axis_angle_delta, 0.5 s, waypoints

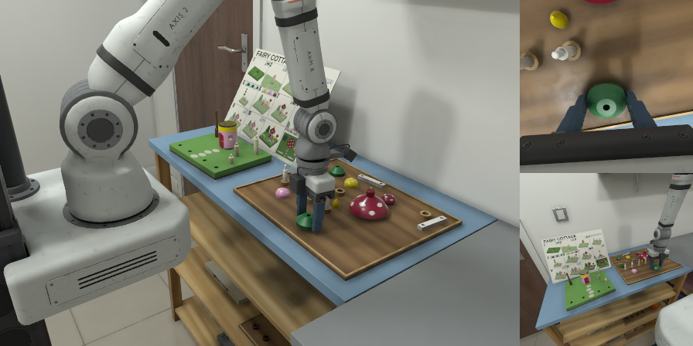R 450 -102 827, 0 0 -100, -18 -98 0, 55. Base. Camera -125 -709 1342, 53 73 -44, 81 -58 1

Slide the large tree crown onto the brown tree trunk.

position: 3.1 18.5 6.3; rotation: 0.02 -0.01 1.00 16.3; gripper: 4.5
base: 0.0 0.0 0.0
